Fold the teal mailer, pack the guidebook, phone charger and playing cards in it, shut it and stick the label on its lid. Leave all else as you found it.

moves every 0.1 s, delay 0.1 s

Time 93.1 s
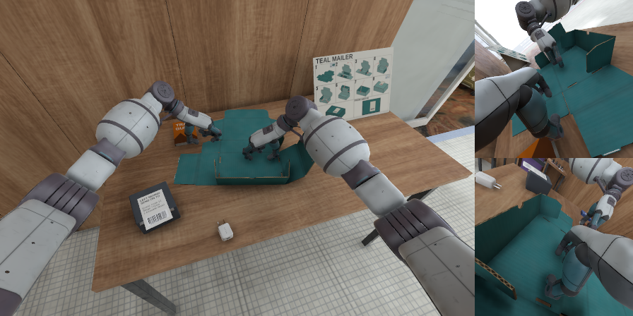C549 R524663392497600502400497499035t523520640i523597643m509554593e595616295 L467657409512599500401512496029t524476634i524407635m508446593e403607309 E502548

L500515502
Ri497517503 L500514502500500501500
L501512502
Rt502500500 L504509502
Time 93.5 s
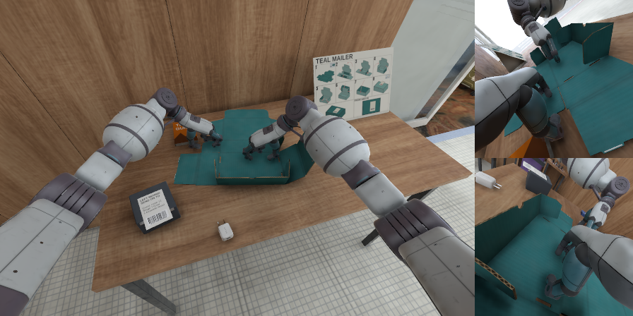C548 R524663392497600502400497499035t523520640i523597643m509554593e595616295 L467665410511599500401511499029t524476634i524407635m508446593e406608309 E502548

L507509502
Ri497518503 L509508502
Rt501499501 L510508502
L509508501t500501501
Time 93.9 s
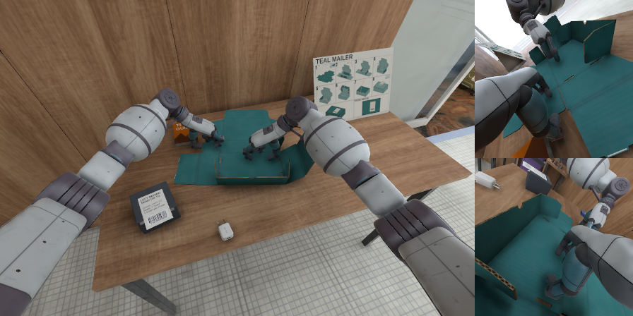C548 R524663392497600502400497499035t523521640i523597643m509554593e595616295 L469666411510599500401510499029t524476633i524407635m508446593e408608310 E502548

L509508501
Rt500499501
Lt500498500
Lt500497500
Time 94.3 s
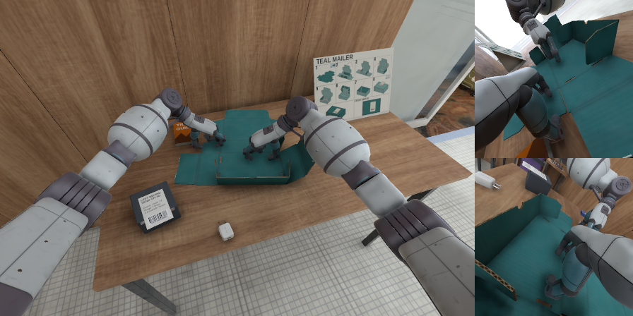C548 R525663392497600502400497500035t523520640i523597643m509554593e595616295 L470665411510600500400510499032t524479634i524407635m508446593e409608310 E502548

Lt500496500
L505509501
L504506501t499495499
L503504501
Rt499500500 L503502501t499495498
L504501501t500495498
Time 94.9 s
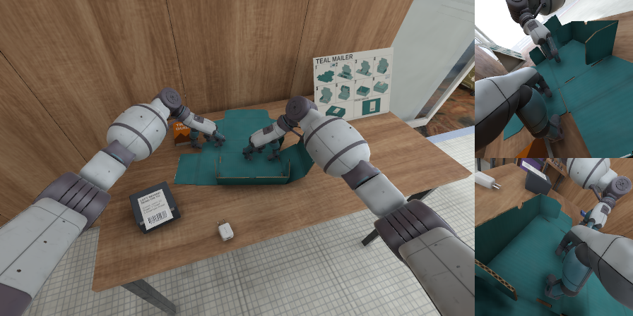C548 R524663392497600502400497500035t523520640i523598643m509554593e595616295 L470665411510600500400510499031t524478635i524407635m508446593e408608310 E502548

L505500502t500495498
L506498502
L508496501t500494497
L509494501500500500500
